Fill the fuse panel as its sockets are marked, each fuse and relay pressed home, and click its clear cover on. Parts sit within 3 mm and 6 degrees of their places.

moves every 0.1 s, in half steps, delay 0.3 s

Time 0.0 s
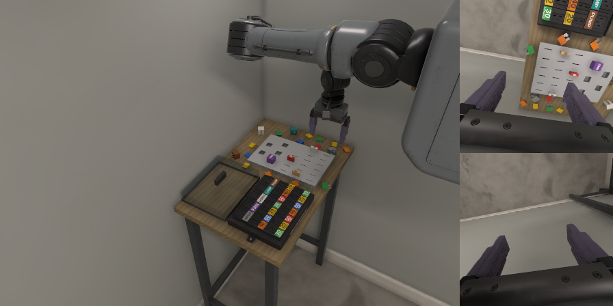C540 R668684455500600500418500557094e679659370 L576685486500600500418500557094e511589467

hold
B500500503
B498501509
B497503518
B495504528
B494505538
B493506546
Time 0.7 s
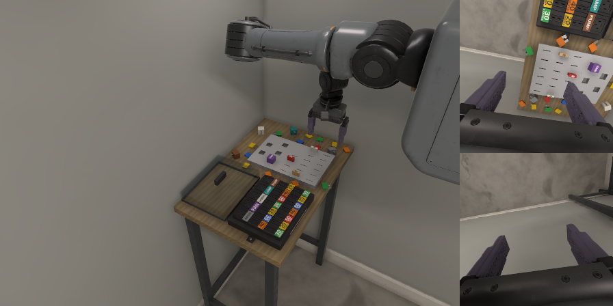C540 R666684456500600500417500555094e679659371 L573685485500600500417500555094e510589465

B491507553
B490508559
B489508565
B488509570
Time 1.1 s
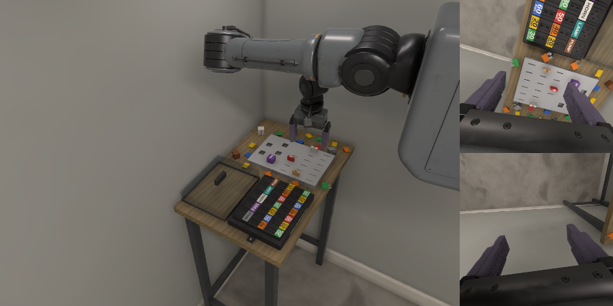C540 R651684460500600500410500545094e675659377 L556685477500600500410500544094e496589452

B487509574
B487510577
B486509578
B485508580
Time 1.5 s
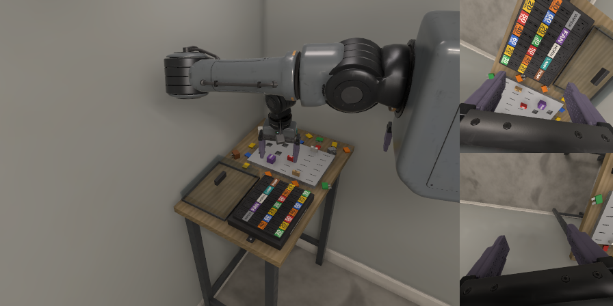C540 R626684462500600500403500525094e667659385 L529685459500600500403500525094e477589423

B485507579
B486508577
B487509574
B488509571
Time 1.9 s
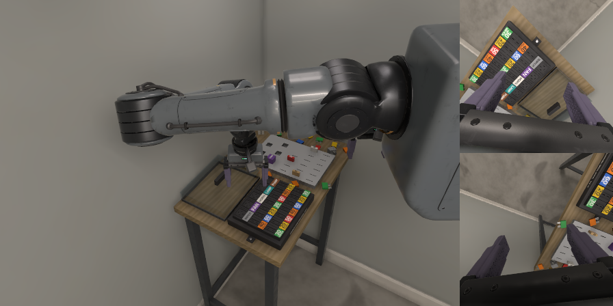C540 R597684457500600500400500501094e655659393 L504685431500600500400500501094e462589384

B489509566
B490508560
B491507554
B493506547
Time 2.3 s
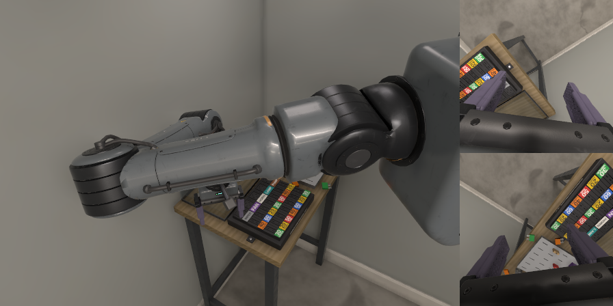C540 R572684447500600500402500478094e643659397 L486685400500600500402500478094e456589344

B494505538
B495504529
B496502520
B498501511
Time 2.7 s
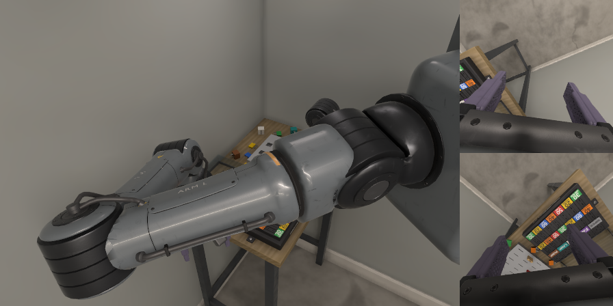C540 R555684436500600500407500463094e633659399 L478685377500600500407500463094e458589315

hold
hold
hold
hold
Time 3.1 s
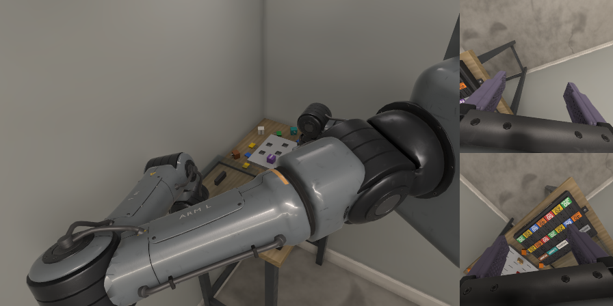C540 R550684432500600500409500458094e629659399 L477685369500600500409500458094e460589303

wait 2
R497498503503498501500
R489494512508492504500
R481488519513486506500
R475480525517482507500
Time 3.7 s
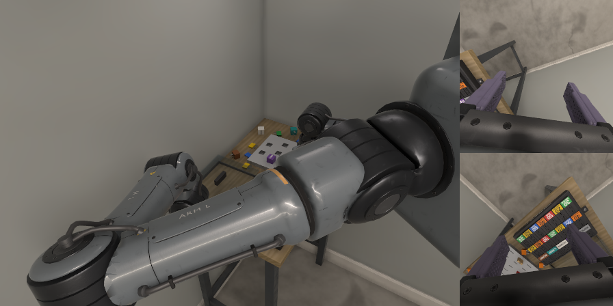C540 R551684432500600500409500458094e629659399 L477685369500600500409500458094e460589303

R466474532524476509500
R458468537529470511500
R449462538534466512500
R443454538538460513500
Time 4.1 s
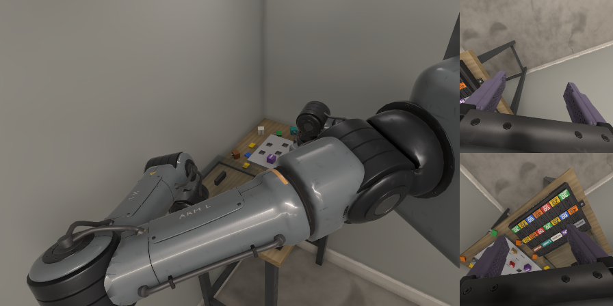C540 R547681436496600509413501450094e629658402 L477685369500600500409500458094e460589303

R437446538542452511500
R433442533546448512500
R430438523550442511500
R429436513552438506500
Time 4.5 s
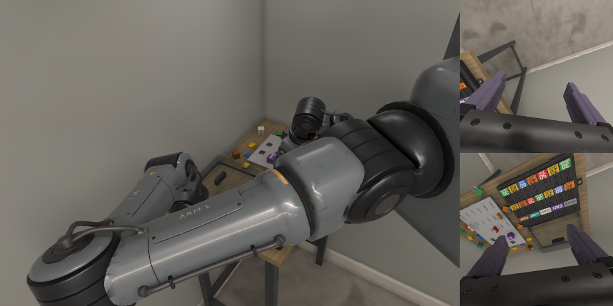C540 R536673445482593531429509430094e628655411 L477685369500600500409500458094e460589303

R429438501554434503500
R431444489555428501500e508454569
R440454478558424498500e512448568
R451466468559424493500e515440571
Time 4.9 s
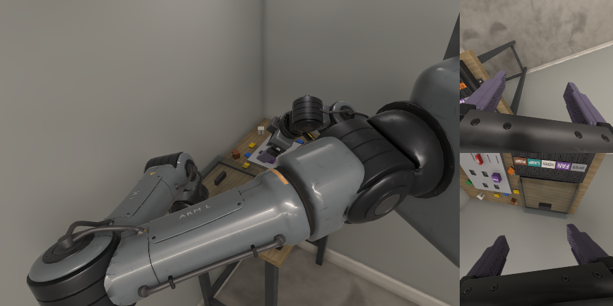C540 R523661450461578549458532415094e629648426 L477685369500600500409500458094e460589303

R467482465557422487500e517432570
R481500462555422482500e518426568
R494508468550426479500e514420563
R501500477544434481500e511412558
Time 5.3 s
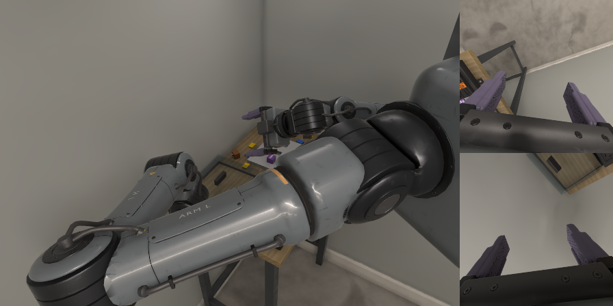C540 R507649446431555548510572431094e631635442 L477685369500600500409500458094e460589303

R504490488537442484500e504406549
R510488499530448482500e501404542
R522492510528452476500e501402535
R537494515527456472500e504396530
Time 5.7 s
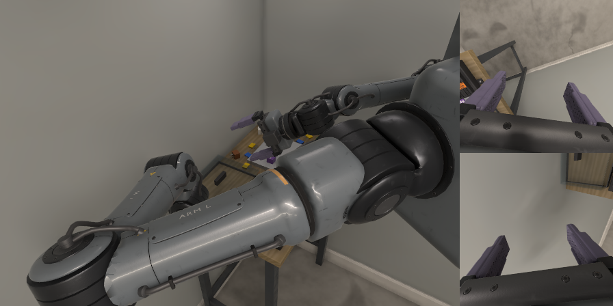C540 R504649439419551528545586475094e633618456 L477685369500600500409500458094e460589303

R549494526524460471500e508394523
R558494535521464468500e509396514
R568490545520468466500e512398511
R576484553518474465500e518398503
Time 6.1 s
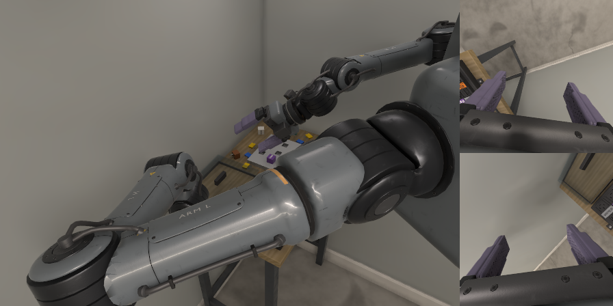C540 R509647440422562508562576520094e634596464 L477685369500600500409500458094e460589303

R583478554515480463500e518402496
R588470557511484463500e522404491
R592464556509490463500e522406484
R592456554508494466500e523412480
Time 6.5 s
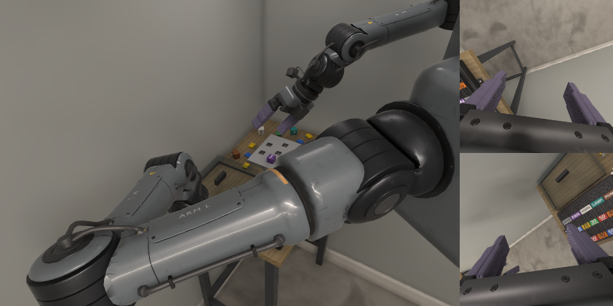C540 R525645450439579502570554547094e638573466 L477685369500600500409500458094e460589303

R592450549504498467500e526418477
R590444544503502470500e525424473
R588442536501504472500e524432471
R583440529498506475500e524438471
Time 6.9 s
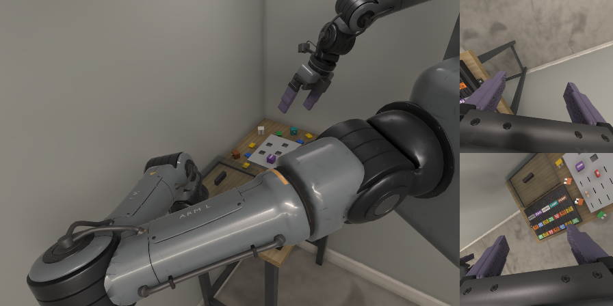C540 R545637462461592504577530557094e643553463 L477685369500600500409500458094e460589303

R577440523497508480500e524444471
R569442517498508482500e522450470
R563448511497508484500e520456470
R557450506496510487500e518462473
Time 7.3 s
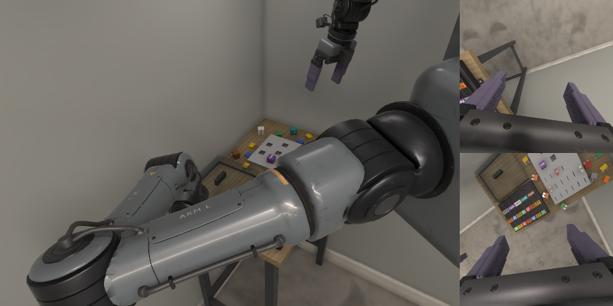C540 R565624470482598505583513554094e650537457 L477685369500600500409500458094e460589303

R550454504496510489500e517466475
R542460501497508491500e515472476
R535466499497506492500e513478481
R527472498496506495500e511482484
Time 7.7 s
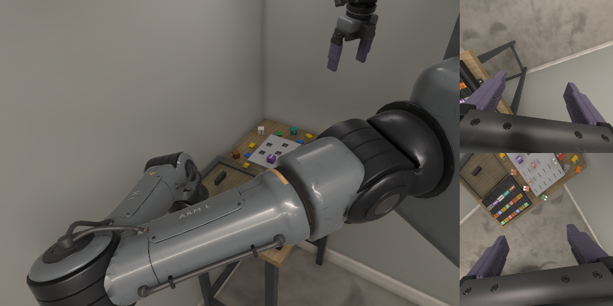C540 R579612473493600503587504548094e655527450 L477685369500600500409500458094e460589303

R520480497497506497500
R515486499
R508492499499502498500
hold
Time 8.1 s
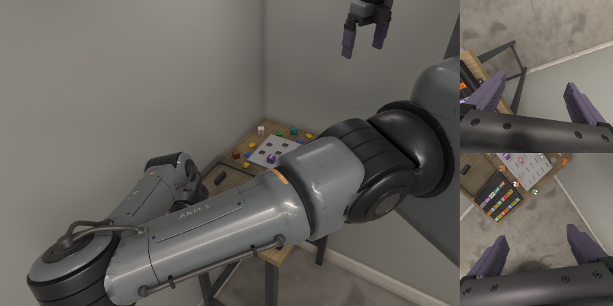C540 R587604473498600501590501544094e658522446 L477685369500600500409500458094e460589303

hold
hold
hold
Le497490505
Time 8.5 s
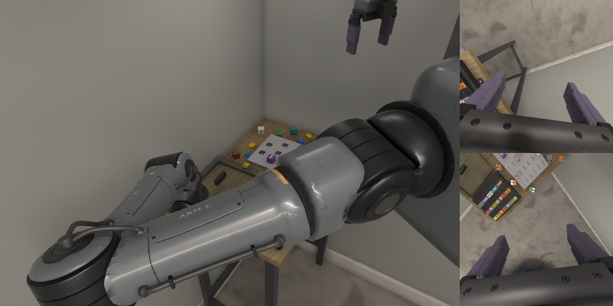C540 R590602472500600500591500541094e659521445 L477685369500600500409500458094e460589303

hold
hold
Le497490503
hold
hold
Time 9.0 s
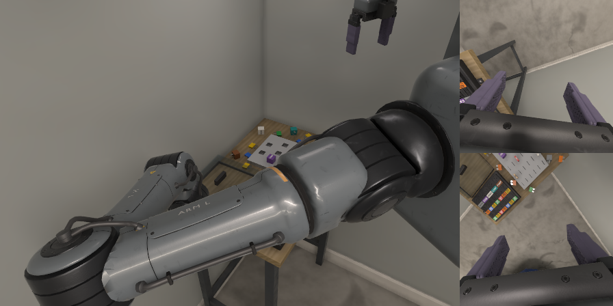C540 R590602472500600500591500541094e659521445 L477685369500600500409500458094e460588304

hold
Le497494503
hold
hold
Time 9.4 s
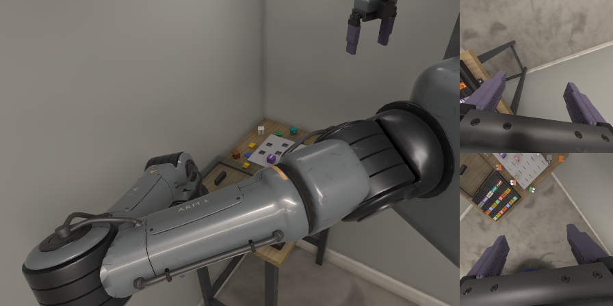C540 R590602472500600500591500541094e659521445 L477685369500600500409500458094e459586304

Le496494501
hold
hold
Le498496501
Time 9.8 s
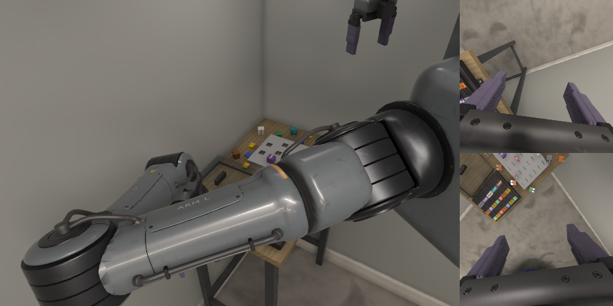C540 R590602472500600500591500541094e659521445 L477685369500600500409500458094e459586305

hold
Le498498501
Le498498501
Re499500498 Le497490505
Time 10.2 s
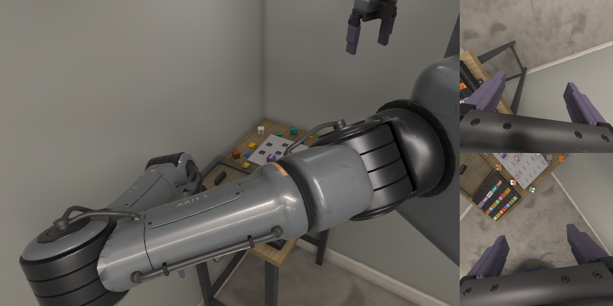C540 R590602472500600500591500541094e659521445 L477685369500600500409500458094e459584305

hold
hold
hold
Le498498501
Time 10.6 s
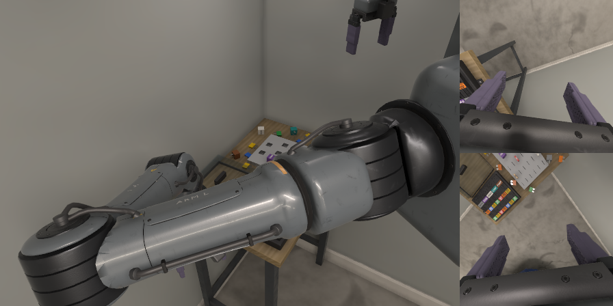C540 R590602472500600500591500541094e659521445 L477685369500600500409500458094e459584306

L500496500
L500486500
L500470500
L500448500
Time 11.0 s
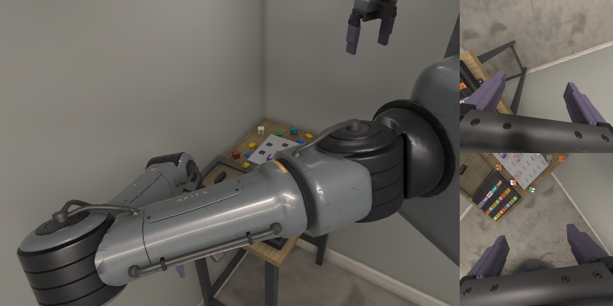C540 R590602472500600500591500541094e659521445 L477685369500600500409500458094e459583306

L501432502500504500500
L505426509500512500500
L508430518500522500500
L513444527500534500500
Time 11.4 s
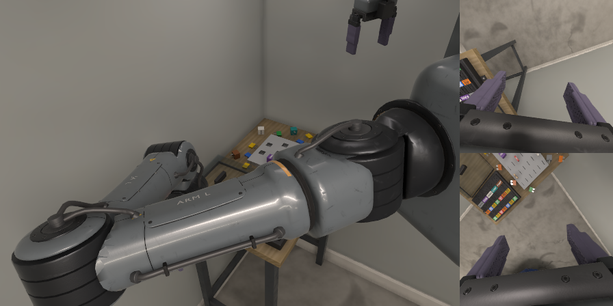C540 R590602472500600500591500541094e659521445 L477676369500600500409500459094e459581304

Re499500498 L517458532498542501500e488486540
Re499500496 L518462534497544499500e487470544
L521444546500560500500e487450555
L532410570500594500500e485418583
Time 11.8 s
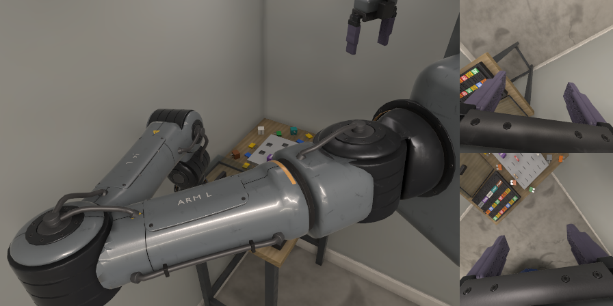C540 R590602472500600500591500541094e659521445 L479663373500600501403500474094e459579305

L540384588499620503500e492390610
L544380593499626503500e506382612
L544396589500616500500e525382595
L543404585501610497500e536392577
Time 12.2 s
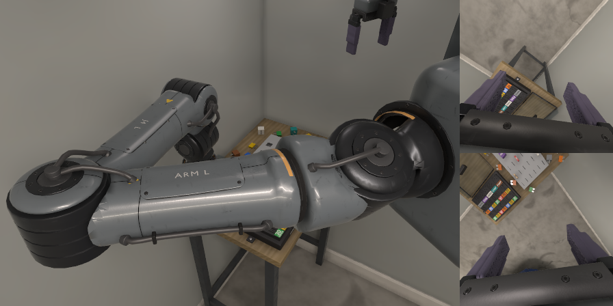C540 R590602472500600500591500541094e659521445 L485651384501600500403501523094e456572315

L541400585502610499500e551390570
L542402583500610500500e559398565
L542402583500610500500e563416561
L544402582499610498500e566428558
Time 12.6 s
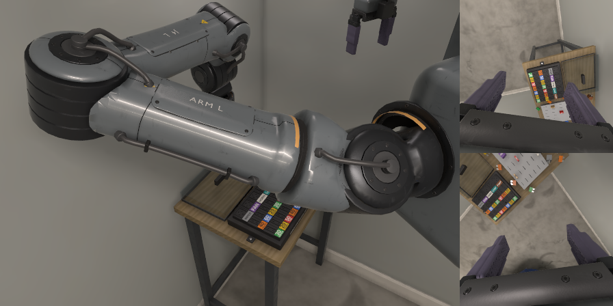C540 R590602472500600500591500541094e659521445 L494627403500600500458500591094e461546337

L544404582499610498500e571434556
L542410581502608499500e575440555
L537428574502600499500e573452549
L529468556500576500500e552474542
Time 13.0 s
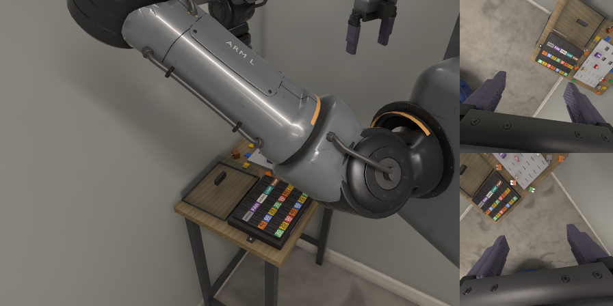C540 R590602472500600500591500541094e659521445 L503608419500600499530501595094e475526351

L518506536500550500500e525494532
L508534518502524499500
L502544506502508499500
L500534500
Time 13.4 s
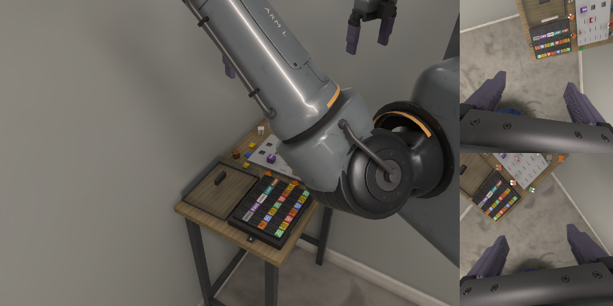C540 R590602472500600500591500541094e659521445 L512594435500600499588500548094e491516362

L499520498
hold
hold
hold
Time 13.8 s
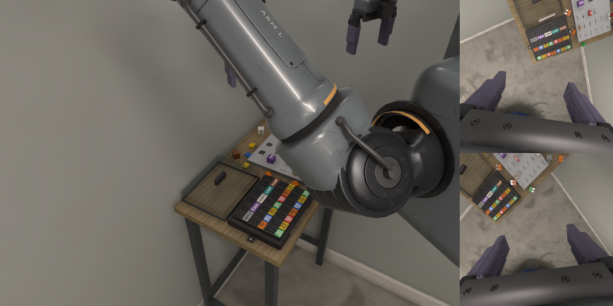C540 R590602472500600500591500541094e659521445 L512601437500600500591500541094e489519365

R500502500 L500502500
R500508500e500510500 L500508500e503506501
R500516500e500518500 L500516500e504514501
R500522500e500524500 L500522500e503522501
R500526500e500528500 L500526500e501528502
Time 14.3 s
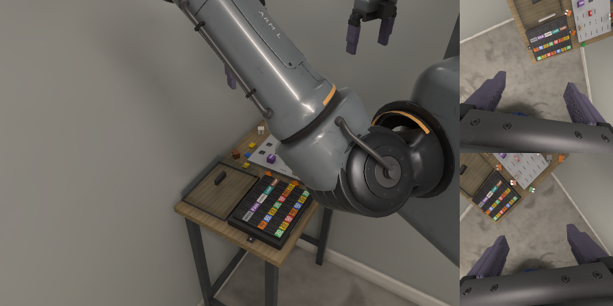C540 R590602472500600500591500541094e659521445 L512602437500600500591500541094e489519365

R500534500e500534500 L500534500e500536500
R499540498e500540500 L500542500e501540502
R500546500e501544502 L500546500e499544503
R500550500e501544504 L500548500e497544503
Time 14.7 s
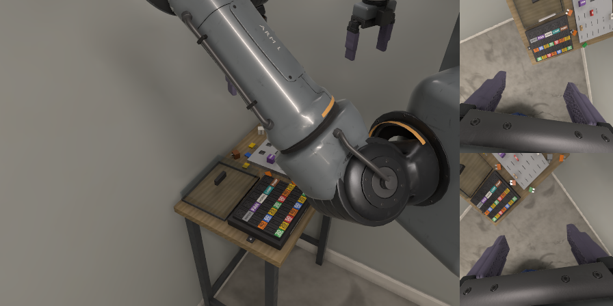C540 R590607472500600500591500541094e659526445 L512607437500600500591500541094e489524365

R500546500e501542502 L500546500e499542503
R500540500e500540500 L500540500e500540500
R500538500e500540500 L500538500e500540500
R500538500e500540500 L500538500e500540500
